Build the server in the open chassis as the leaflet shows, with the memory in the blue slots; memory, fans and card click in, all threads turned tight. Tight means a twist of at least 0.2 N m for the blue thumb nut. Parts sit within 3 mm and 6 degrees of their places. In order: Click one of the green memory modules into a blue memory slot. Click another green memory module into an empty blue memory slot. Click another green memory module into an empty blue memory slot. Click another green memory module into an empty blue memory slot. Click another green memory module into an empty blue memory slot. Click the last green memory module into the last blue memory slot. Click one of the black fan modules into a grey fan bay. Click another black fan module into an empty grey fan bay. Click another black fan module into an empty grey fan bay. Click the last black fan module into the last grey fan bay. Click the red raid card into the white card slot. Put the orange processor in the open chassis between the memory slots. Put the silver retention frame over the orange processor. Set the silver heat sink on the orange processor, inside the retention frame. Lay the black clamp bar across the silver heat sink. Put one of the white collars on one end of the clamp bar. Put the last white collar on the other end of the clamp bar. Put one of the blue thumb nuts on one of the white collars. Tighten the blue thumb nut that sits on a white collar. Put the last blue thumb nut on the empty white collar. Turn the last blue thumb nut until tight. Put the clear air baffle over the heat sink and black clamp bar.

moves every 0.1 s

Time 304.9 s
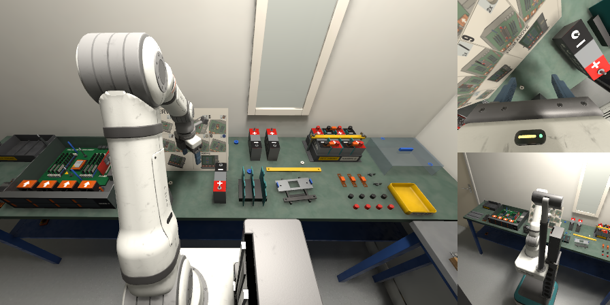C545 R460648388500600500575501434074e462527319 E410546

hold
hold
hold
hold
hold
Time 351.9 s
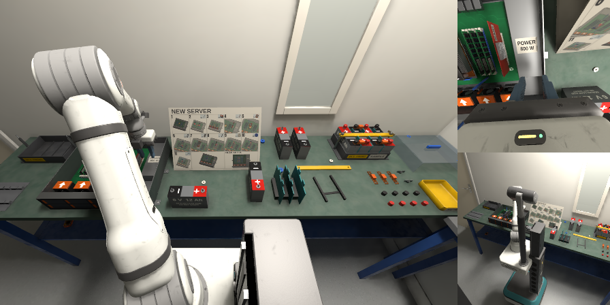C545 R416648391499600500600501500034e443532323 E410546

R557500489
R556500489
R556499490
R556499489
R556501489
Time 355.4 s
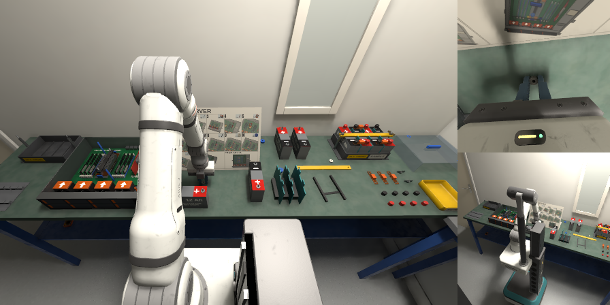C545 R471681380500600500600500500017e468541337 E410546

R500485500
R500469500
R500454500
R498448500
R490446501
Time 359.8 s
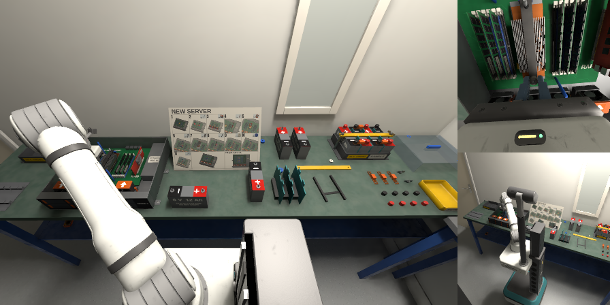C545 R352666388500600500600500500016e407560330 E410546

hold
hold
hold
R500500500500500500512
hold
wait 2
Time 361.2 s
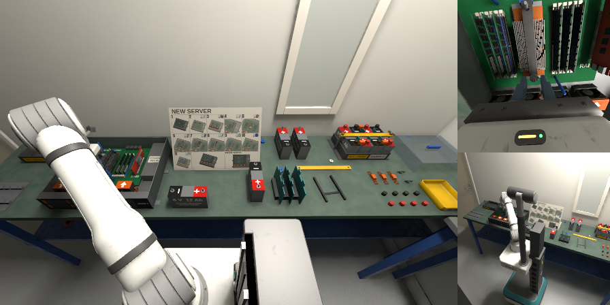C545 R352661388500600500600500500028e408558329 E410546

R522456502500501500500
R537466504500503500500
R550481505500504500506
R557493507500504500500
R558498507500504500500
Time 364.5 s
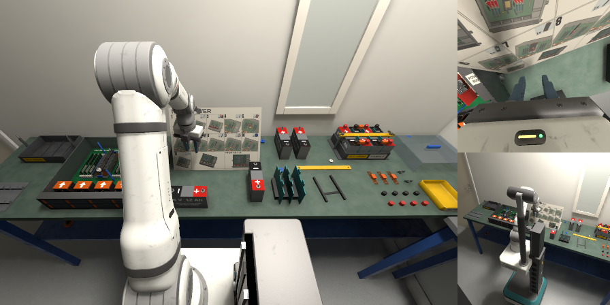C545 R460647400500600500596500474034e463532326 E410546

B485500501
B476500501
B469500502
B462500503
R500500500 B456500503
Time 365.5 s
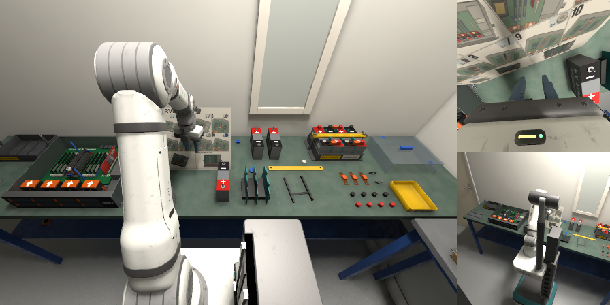C545 R460647400500600500596500474034e463532327 E410546

B449499503
B453499502
B459498501
B465498500
B472498499
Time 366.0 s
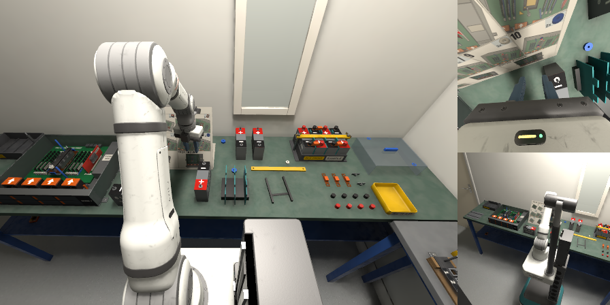C545 R460647400500600500596500474034e462532327 E410546

B480498496
B490498496
hold
hold
hold
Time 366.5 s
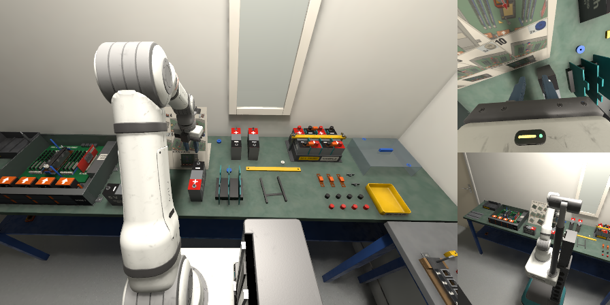C545 R460647400500600500596500474034e463532327 E410546

hold
hold
hold
R514500501500501500500 B500500500
R529500503500502500500
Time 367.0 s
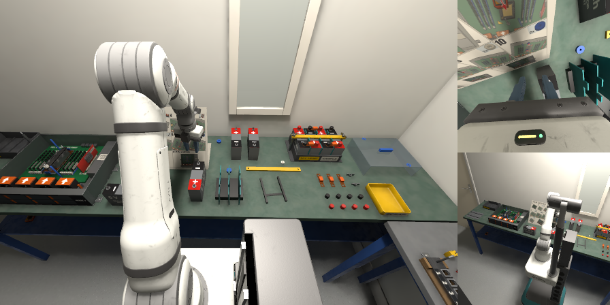C545 R462647400500600500596500473034e464532327 E410546

R544500505500503500500
R551500506500504500500
R555500506500504500500
R556500506500504500500
R556500506500504500500
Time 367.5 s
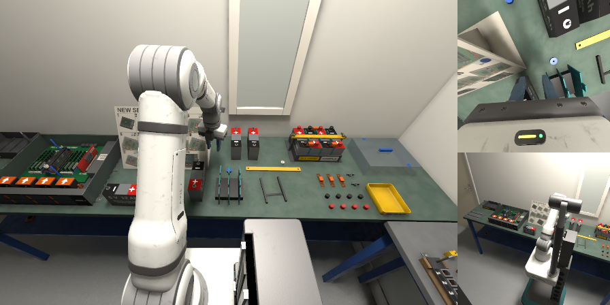C545 R487647402499600500594501467034e475534329 E410546

R556500506500505499500
R556500506500504499500
R556500506500504500500
R556500506500504500500
R556500506500504499500
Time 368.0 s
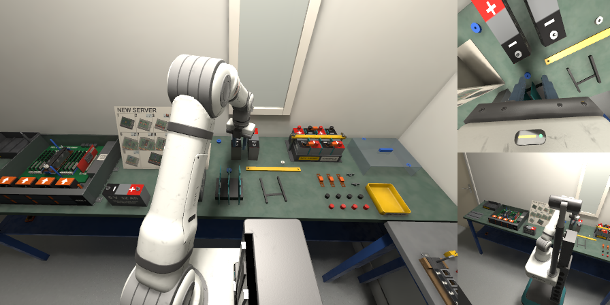C545 R515647405499600500592501460034e488539332 E410546

R556500506500504499500
R556500507500504500500
R556500507500505500500
R556501506500504499500
R555502506500504499500
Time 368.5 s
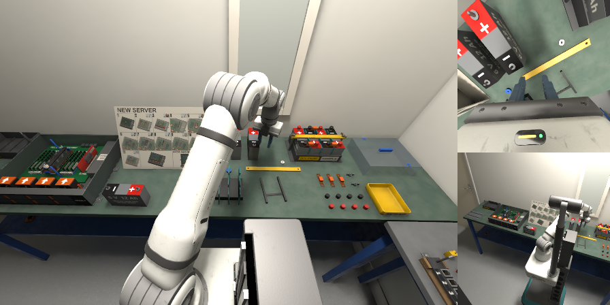C545 R544647408500600500589500454034e503549336 E410546

R554506506500504500500
R551516506500504500500
R544528505500503499500
R531540503500502499500
R518546502
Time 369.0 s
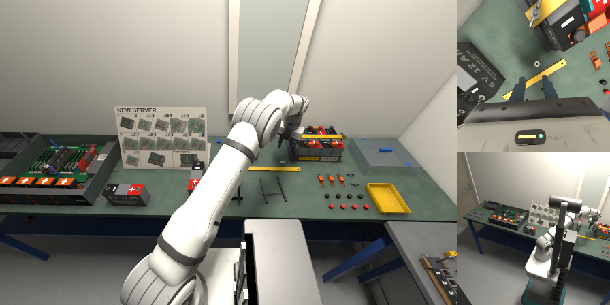C545 R567658411500600499586500449034e517567341 E410546

R507543501501501500500
R502534501
R500519500
hold
hold
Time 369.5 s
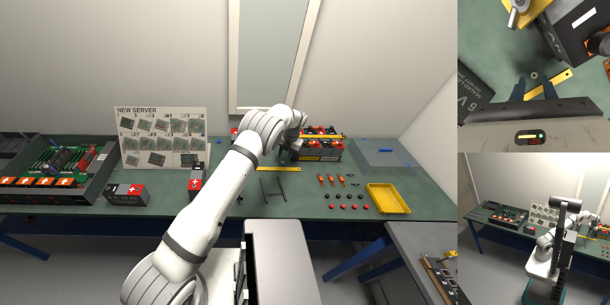C545 R570672411500600500585500448034e520575343 E410546

hold
hold
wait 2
R499509499
R498519498
R498524497
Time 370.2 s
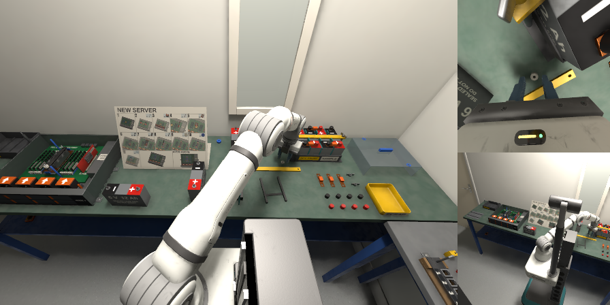C545 R569677410500600500585500448034e520576344 E410546

R499519499
R500511499
hold
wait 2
R500499500500500500480
hold
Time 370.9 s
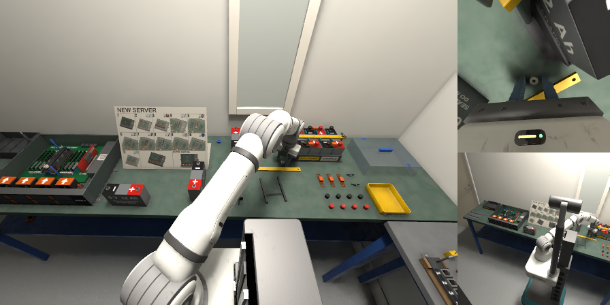C545 R569681410500600500585500448034e521579344 E410546

hold
hold
hold
hold
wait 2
R499485500
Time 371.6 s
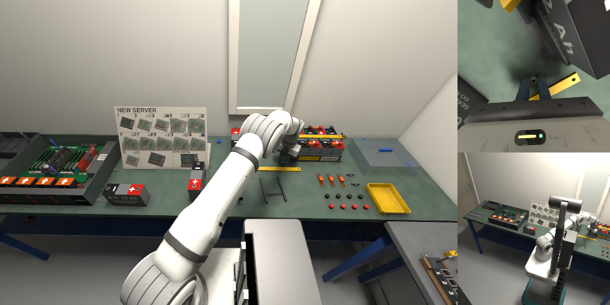C545 R569681410500600500585500448017e521579344 E410546

R499469500
R499453500
R497447500
R489445499500499500500
R477449497500498500500
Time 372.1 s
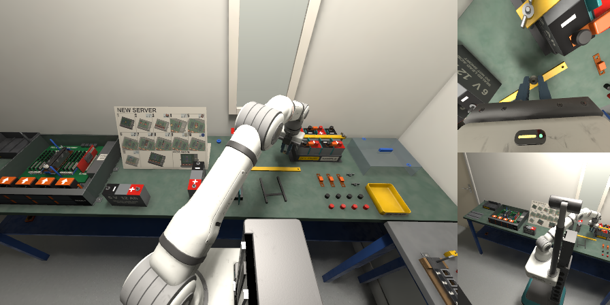C545 R567659410500600500586500448017e517566340 E410546

R463461495499497500500
R451475493499496500500
R444488492499495500500
R442495492500495500500
R442499492500495500500
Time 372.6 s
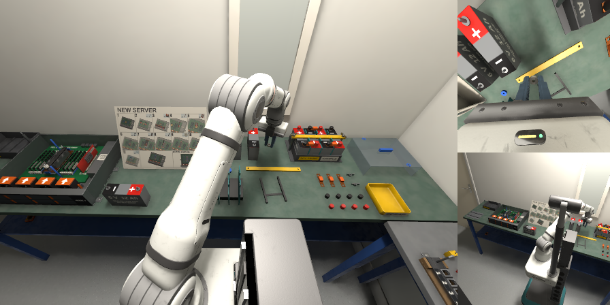C545 R544647407500600500589500454017e502548335 E410546

R442500492500495501500
R441500492500495501500
R442500491500495501500
R442500491500495500500
R442499492500496500500
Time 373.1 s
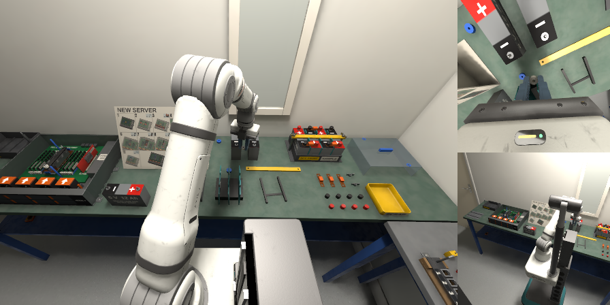C545 R514647403500600500593500462017e487538330 E410546

R441499492500496500500
R442500492500495501500
R442500492500495501500
R443499492500495501500
R447499492499496500500
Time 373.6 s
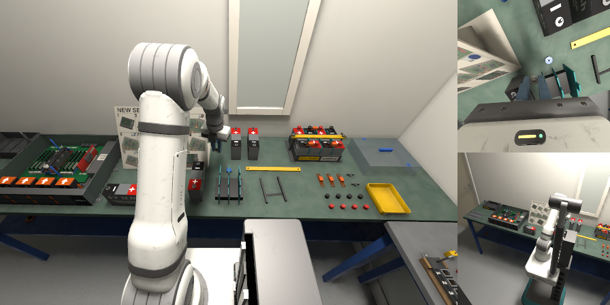C545 R484647399500600501595500470017e473532326 E410546

R456500493499496500500
R473500496
hold
hold
hold
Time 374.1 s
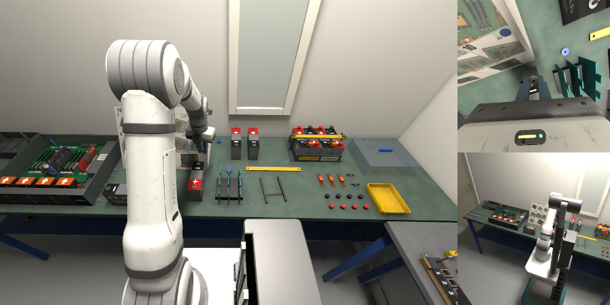C545 R472647397500600500596500473017e468531325 E410546

hold
hold
B502500500
B507500500
B514500499
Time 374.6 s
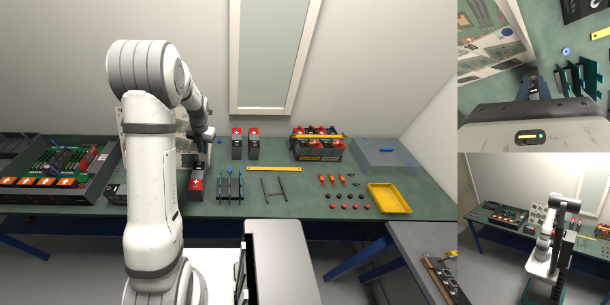C545 R472647397500600500596500473017e468531325 E410546

B521500499
B529500498
B536500497
B542500496
B547500495
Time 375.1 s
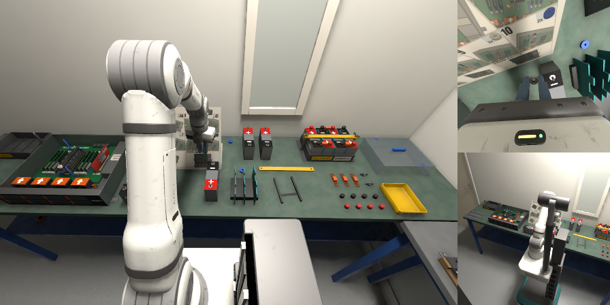C545 R472647397500600500596500473017e470531325 E410546

B552500495
B556500494
B559500494
B561500494
B561500494
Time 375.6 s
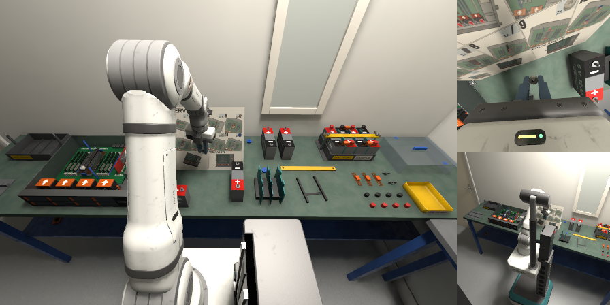C545 R472647397500600500596500473017e471531325 E410546

B561500494
B559500493
B556500493
B552500493
B548499493
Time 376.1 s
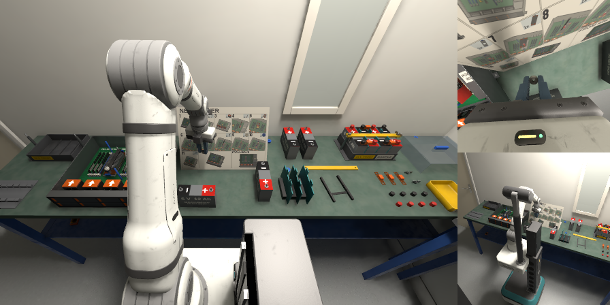C545 R472647397500600500596500473017e471531325 E410546

B543499493
B537499495
B530499496
B522499497
B515499498
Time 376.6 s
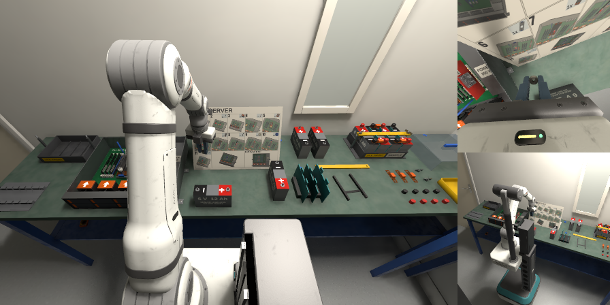C545 R472647397500600500596500473017e469531325 E410546

hold
hold
hold
R487500503500499500500 B500500500
R471500507500498500500
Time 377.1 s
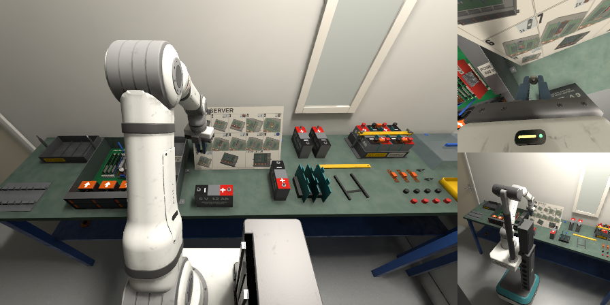C545 R469647398500600500597500474017e467531325 E410546

R456500510500496500500
R450500511500496500500
R446500512500495500500
R445500513500495500500
R445500513500495501500
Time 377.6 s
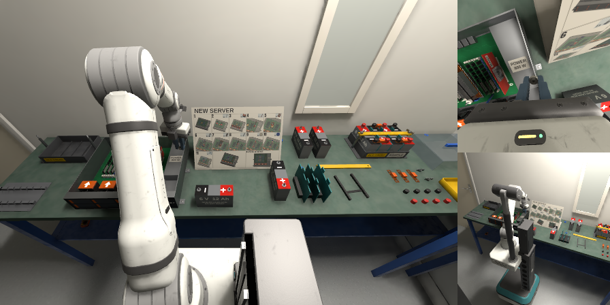C545 R443647404501600500598499482017e456534329 E410546

R445500513500496501500
R445500512501496501500
R445500512501495500500
R445500513500495500500
R445500513500495500500
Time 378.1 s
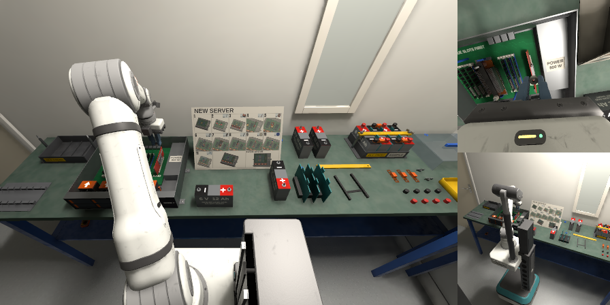C545 R415647411500600500599500490017e443542335 E410546

R445501513500496501500
R445500512500496501500
R446500513500495501500
R446502513501495501500
R450512512501496501500
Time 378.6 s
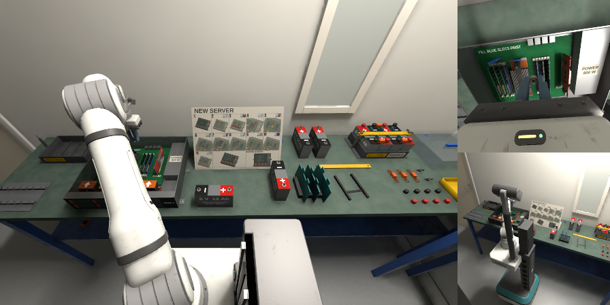C545 R388648417500600500600500498017e429554340 E410546

R457522510501496500500
R473530506
R487528503
R497517501500500501500
R500506500
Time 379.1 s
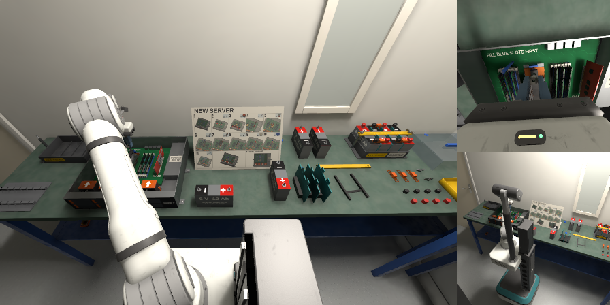C545 R378659420500600500600500501017e421567345 E410546

hold
hold
hold
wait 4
R500505500
R500510500
